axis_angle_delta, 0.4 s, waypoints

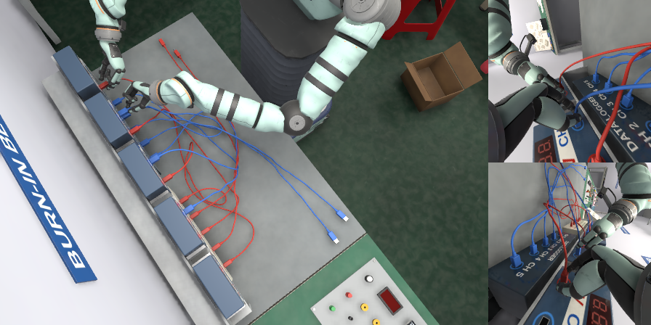R 636 -101 161, 76 6 -64, -8 100 0, 12, tips 13 22 104, 12 57 106, 6 36 62. L 624 4 162, 82 0 -57, 0 100 -1, 0, tips 16 -32 104, 17 -46 105, 5 -37 60. Base. Camera 607 510 1094, -16 -20 -97, -81 58 1

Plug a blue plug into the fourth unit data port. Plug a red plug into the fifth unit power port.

right position: 0.2 0.0 -0.2; rotation: -0.16 0.98 0.07 0.1; gripper: 1.2; thumb: 0.0 0.1 0.1; index: 0.0 0.0 0.0; middle: 0.0 0.0 0.0
left position: 1.3 0.3 -0.3; rotation: 0.41 -0.09 0.91 0.4; thumb: -0.2 -1.4 -0.6; index: -0.1 1.4 -0.7; middle: 0.0 0.0 -0.4
base: 0.0 0.0 0.0
